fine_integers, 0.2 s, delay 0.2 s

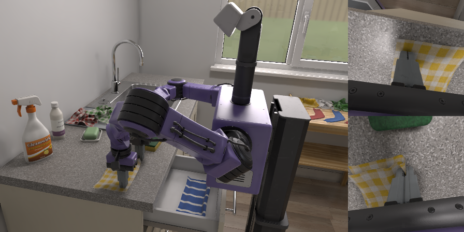R 415 -37 924, -2 0 -100, -100 3 2, 5. L 417 145 924, -2 0 -100, 100 -1 -2, 1. Base. Camera 97 902 1555, 17 -90 -41, -98 -21 4
41526,-3653,92395,21774,-22390,-223,455,41684,14484,92384,-22242,-21951,271,85,0,0,0

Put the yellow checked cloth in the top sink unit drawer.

42118,-3645,91984,21775,-22381,-217,569,42190,14543,92073,-22252,-21954,280,550,-16,0,0
